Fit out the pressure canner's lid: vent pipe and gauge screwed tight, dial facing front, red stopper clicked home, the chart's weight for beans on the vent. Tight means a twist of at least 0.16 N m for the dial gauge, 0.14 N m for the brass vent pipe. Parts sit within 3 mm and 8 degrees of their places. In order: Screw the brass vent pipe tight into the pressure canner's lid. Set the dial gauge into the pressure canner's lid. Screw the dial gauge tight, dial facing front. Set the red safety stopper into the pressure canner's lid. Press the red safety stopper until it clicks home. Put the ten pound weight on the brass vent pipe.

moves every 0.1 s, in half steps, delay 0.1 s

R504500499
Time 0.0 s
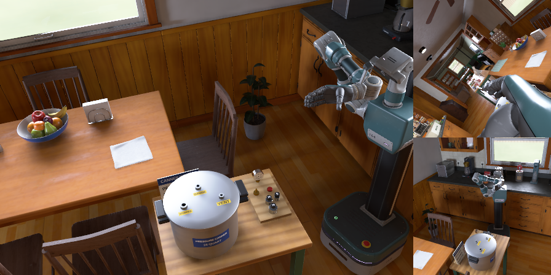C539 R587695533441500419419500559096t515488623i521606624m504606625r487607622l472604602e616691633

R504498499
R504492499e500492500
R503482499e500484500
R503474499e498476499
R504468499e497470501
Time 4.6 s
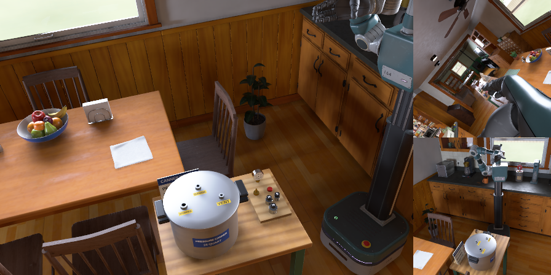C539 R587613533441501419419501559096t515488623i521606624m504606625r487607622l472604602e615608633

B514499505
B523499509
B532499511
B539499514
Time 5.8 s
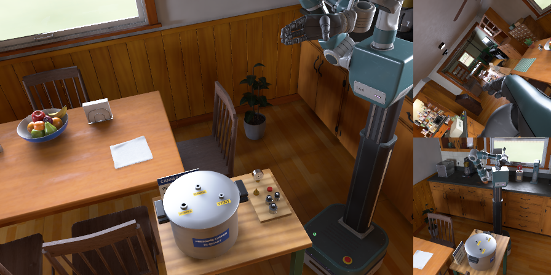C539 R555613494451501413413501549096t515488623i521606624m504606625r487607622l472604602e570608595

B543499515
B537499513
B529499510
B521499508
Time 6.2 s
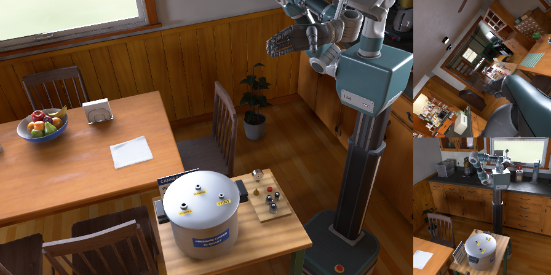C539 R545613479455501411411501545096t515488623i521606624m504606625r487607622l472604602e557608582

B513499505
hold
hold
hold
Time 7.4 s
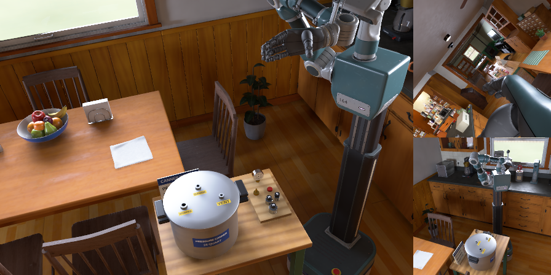C539 R543613476456500410410501544096t515488623i521606624m504606625r487607622l472604602e554608580

R504502497
R502508496502498496500
R499520493503496490500
R495536488504492484500
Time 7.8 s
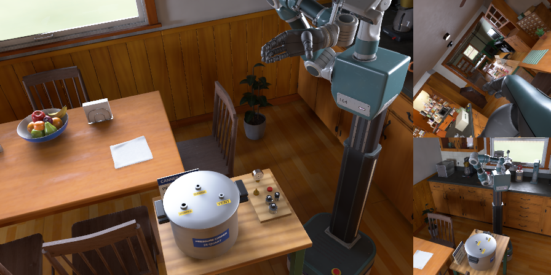C539 R542615475457503410410503543096t515488623i521606624m504606625r487607622l472604602e552609579

R493552483504488475500
R492566480505486469500
R495578479506484463500
R500590479508480455500
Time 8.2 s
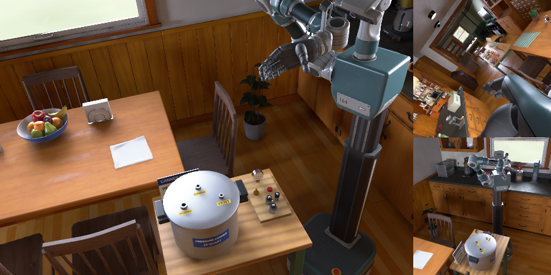C539 R540629471468514406409521535096t515488623i521606624m504606625r487607622l472604602e544615578

R505600482507478447500e444548504
R511606483506478442500
R520608488504478437500
R527608492501480428500
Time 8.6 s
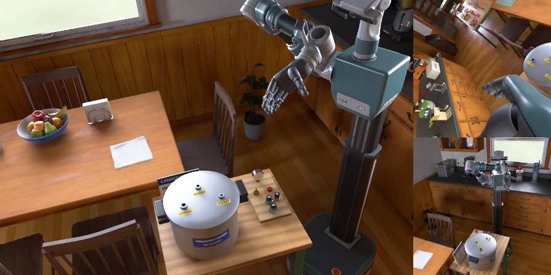C539 R543651467491526404421557522096t515488623i521606624m504606625r487607622l472604602e532626579

R532604499500482423500
R538596504497484419500
R544584512496486417500
R544572516495490411500
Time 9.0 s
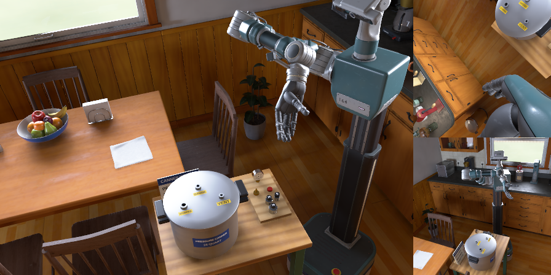C539 R550672468517521404463592514096t515488623i521606624m504606625r487607622l472604602e520644583

R539558520492496408500
R529544522492504408500
R517532524492508408500
R505524525489514409500e486606561
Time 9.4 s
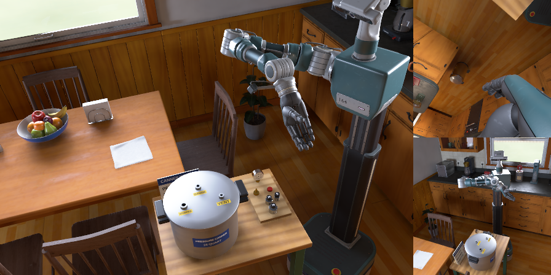C539 R556681472522501403528596508096t515488623i521606624m504606625r487607622l472604602e513664592

R488520527489522409500
R473518529492526412500
R459518531495530416500
R448522531494534420500
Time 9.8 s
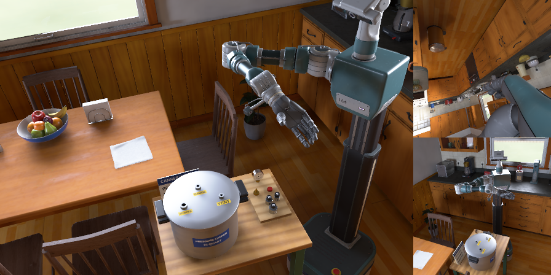C539 R550685478499487401580559491096t515488623i521606624m504606625r487607622l472604602e514681606

R438530535497538424500
R432536539499542429500
R430542542502542436500
R431548545504542441500
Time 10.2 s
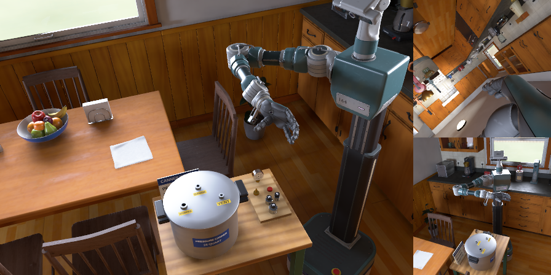C539 R534692487465495407593513465096t515488623i521606624m504606625r487607622l472604602e520690621

R432554548506542445500
R437556551507542452500
R445556553509540457500
R452554552511538463500
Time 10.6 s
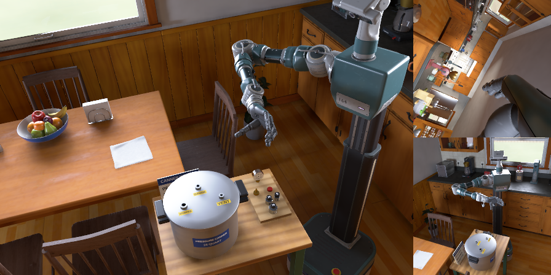C539 R519705499441517421577483438096t515488623i521606624m504606625r487607622l472604602e527691632

R461552549510534467500
R467546546509530473500
R473542542509526478500
R479534536508522481500
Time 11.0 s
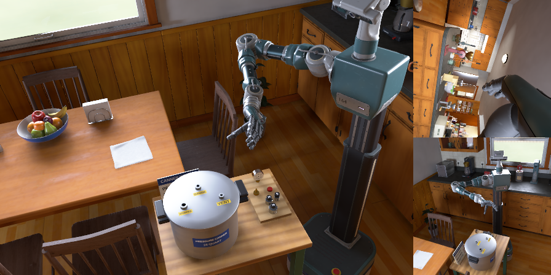C539 R510716510430536438557474422096t515488623i521606624m504606625r487607622l472604602e531688638

R487528529506518485500
R491520522506514489500
R498510512
R500502504503504499500
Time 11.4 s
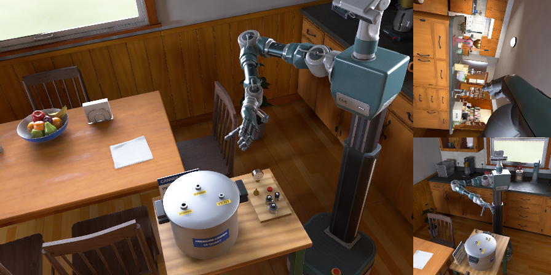C539 R507721515428544446546472416096t515488623i521606624m504606625r487607622l472604602e533686641

hold
R503498499500500500500
hold
hold
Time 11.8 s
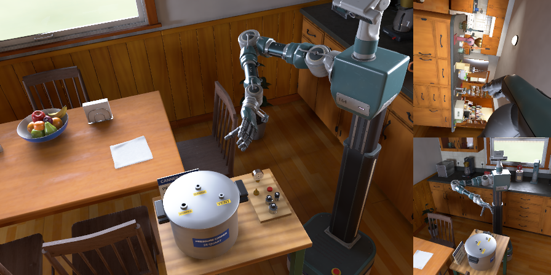C539 R507722515428544447546473415096t515488623i521606624m504606625r487607622l472604602e533686641

R504498497
R502498496500502500500
R499496493
R498496490498506499500
R495496488499508497500
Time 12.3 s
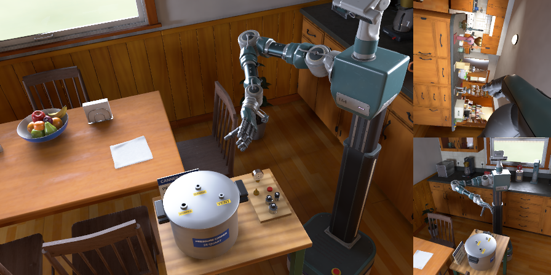C539 R506721515427544448545472415096t515488623i521606624m504606625r487607622l472604602e532687640

R491498486500510496500e492516489
R489498487500512496500e493526487
R488504489501514494500e493530487
R487508491503516490500e494536486
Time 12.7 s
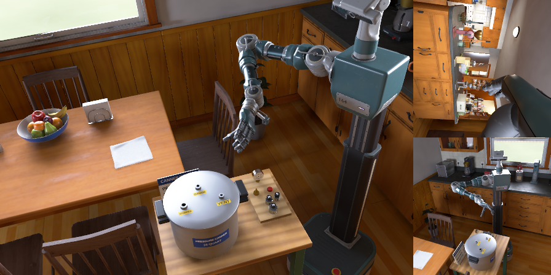C539 R504722512425547453537471412096t515488623i521606624m504606625r487607622l472604602e530692636

R488514493505516487500e496538486
R489522499506516485500e500542487
R488528505509518482500e505548491
R491536513514518478500e510554494
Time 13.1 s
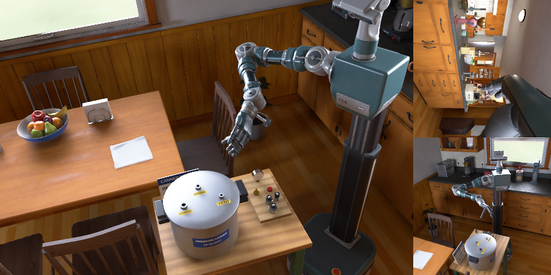C539 R500726512425556464523471407096t515488623i521606624m504606625r487607622l472604602e530702633

R495544522516518474500e516556495
R501550532518516471500e524558501
R508556540519512469500e532560503
R513558548519508467500e538558509
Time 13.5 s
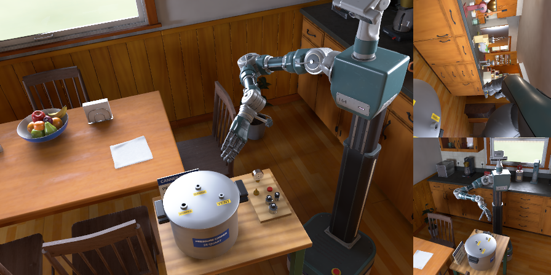C539 R500736518435573480507480402096t515488623i521606624m504606625r487607622l472604602e534714633

R520558556520506466500e544554514
R527556561520504463500e550550517
R533554567518500462500e555546520
R538548570515496463500e558540523
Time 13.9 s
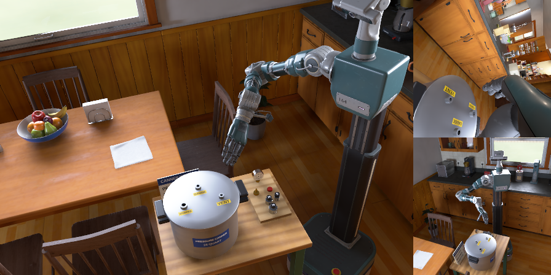C539 R505749531455589493500492400096t515488623i521606624m504606625r487607622l472604602e545725636

R541542573513494466500e560534527
R542534574510494469500e561528525
R542526570509494471500e559520526
R540520566507492474500e553514523
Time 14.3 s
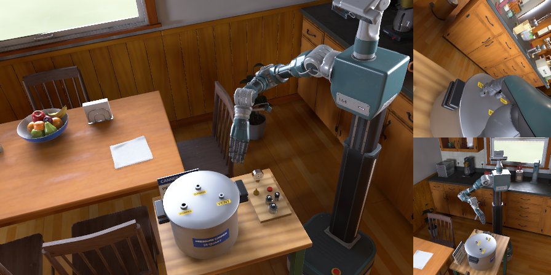C539 R514758546479598499503500400096t515488623i521606624m504606625r487607622l472604602e558732641

R538514561503492477500e550510522
R535508554501494480500e545506521
R530504545501496485500e538502518
R523502537501496489500e531500514
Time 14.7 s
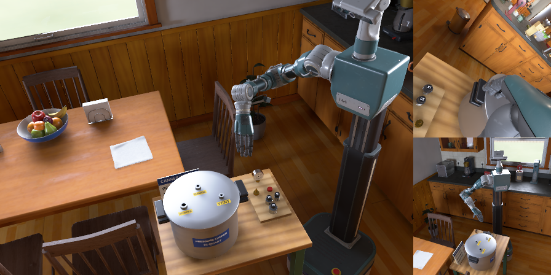C539 R522761559494600500508501400096t515488623i521606624m504606625r487607622l472604602e567733646

R517502527500496491500
R511500517
hold
R503500499501500498500
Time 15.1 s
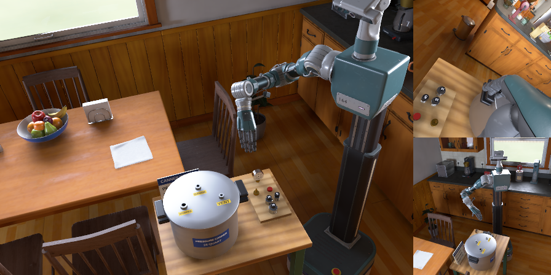C539 R525761564500600500510500401096t515488623i521606624m504606625r487607622l472604602e571733647

hold
hold
hold
R503498499
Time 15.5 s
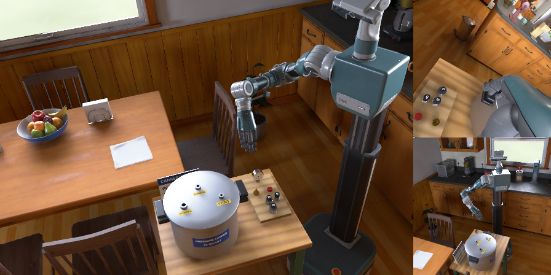C539 R525761564500600500510500401096t515488623i521606624m504606625r487607622l472604602e570733647

hold
Rr500498500
Ri501500500m501500500r500475500l501490505
Ri502500500m502500500r501445484l504460505
Ri502500500r502441459l507438483
Rr502463446l506449456
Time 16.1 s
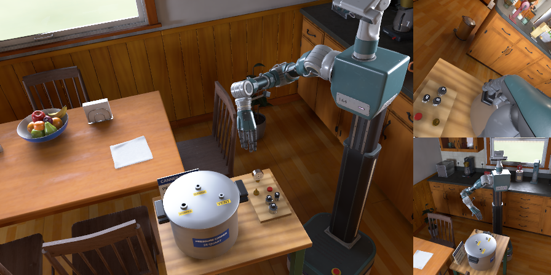C539 R525761564500600500510500401096t515488623i522605624m505606625r488563614l475576610e570733647

Rr501488463l503477457
Rl500498474
Rr500501497l500500494
R503502499499500502500t500503501i500494501m500497500r501500498l500501496
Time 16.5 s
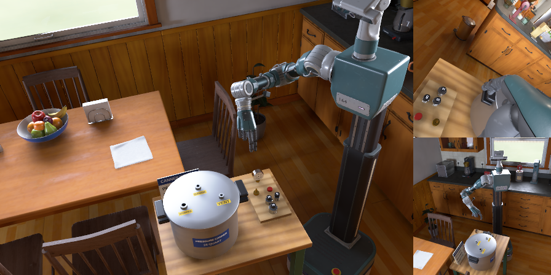C539 R525761564500600500510500401096t515488623i523606624m506606625r490540568l478539562e571733647

R504510497498500508500t500509501i500488501m500491500
R506522497494500515500t500511501i501486501m500488500r500500499
R511536497491502525500t500511500i501488500m500488500
R513546498490502531500t500512500i500489500m500488500
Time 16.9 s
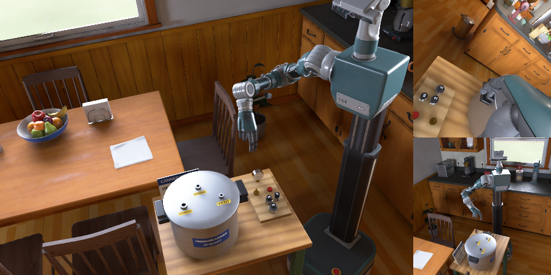C539 R525765564493600497510498401081t515498624i524592626m506596625r490540566l478539560e578736647

R513556498490502533500t500513500i500489500m500488500
R512564495487502534500t500514500i500489500m500488500
R512578495487504534500t500512500i500495500m501488500
R513588493486504531500t500504500i500495500m501495500
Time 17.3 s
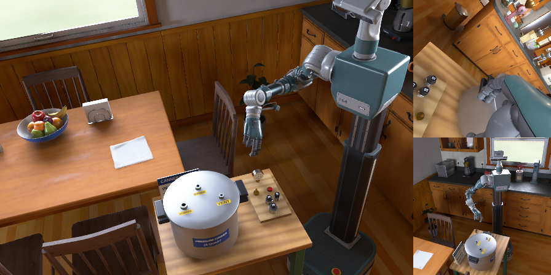C539 R526777563470595489510492401051t515513624i524578626m506581625r490540566l478539560e598742645

R512596490488504523500t500502500m500495500
R509600491492504511500t500499500i500499500m500499500e545520470
R507602490498502499500t501512498i499494499m500493498r500500499l501500499e514524469
R507600488502502488500t500502500i500499500m500499500r500500501l501500500e493526469
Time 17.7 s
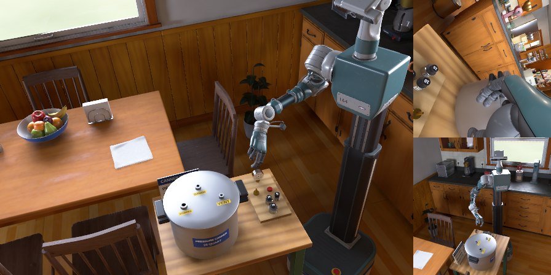C539 R528797562457589484509486401043t515517624i524575626m506575625r490540566l478539560e609746639

R507592488503504486500t500508499i500495499m500496499r500500499e483526473
R506580489502504488500t499497501i500502500m500502501r500500501e484522474
R506564492503502490500i500502500e487518477
R505550494504502493500
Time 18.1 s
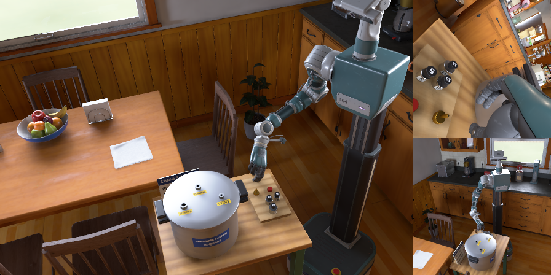C539 R530816560465593486505487401035t515522624i523572625m506572625r490540566l479539559e606751633

R503534495502502496500t500498500
R502522496
R501510498501500498500
hold
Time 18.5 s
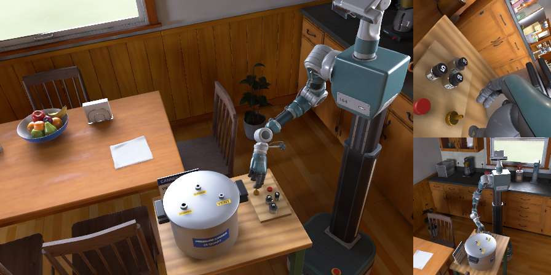C539 R530823559468594487504488401039t515520624i524574625m507574625r490540566l479539560e605752631

hold
hold
hold
R501504498503500495500
R501508498506500485500
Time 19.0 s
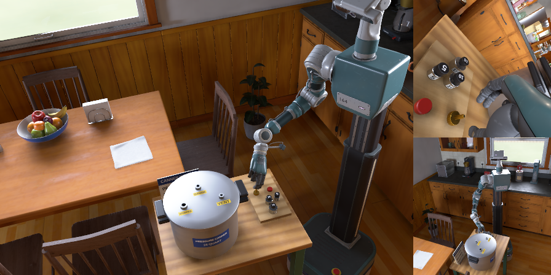C539 R530823559470595488504489401039t515519624i524574625m507574625r490540566l479539560e605752631

R499514497509500478500
R499516497511500474500
R499518497512500473500
R499520497512500473500
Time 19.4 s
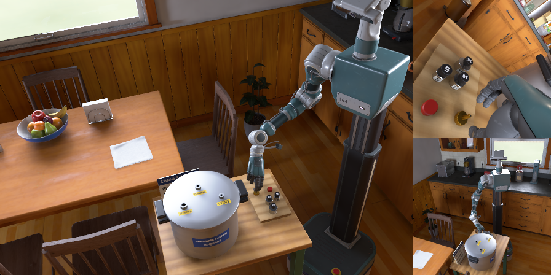C539 R531827559487599495503496400039t515519624i524574625m507574625r490540566l479539560e597754629

R499530497511500479500
R501542498507500486500
R503542499504500493500e488514476
R503536499t500503500i500498500m500497500
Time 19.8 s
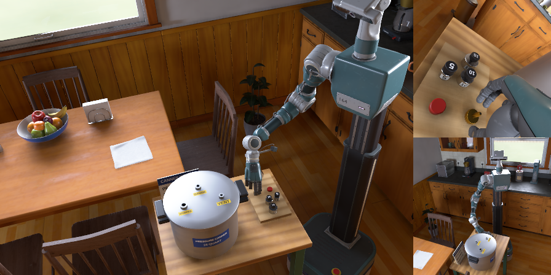C539 R531834559498600501502501400039t515519624i524574625m507574625r490540566l479539560e591756625

R503522499t500505500i500496500m500495500
R501510498t500505500i500496500m500495500
Rt500505500i500496500m500495500
Rt500504500i500496500m500495500
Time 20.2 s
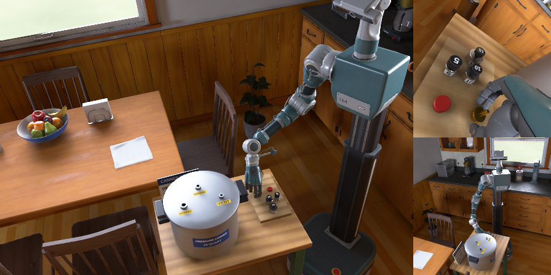C539 R531838559498600501503501400029t515525624i524570625m506568625r490540566l479539560e591757623

Rt500504500i500496500m500495500
Rt500504500i500496500m500495500
Rt500499500i500496500m500499500
Ri500496500
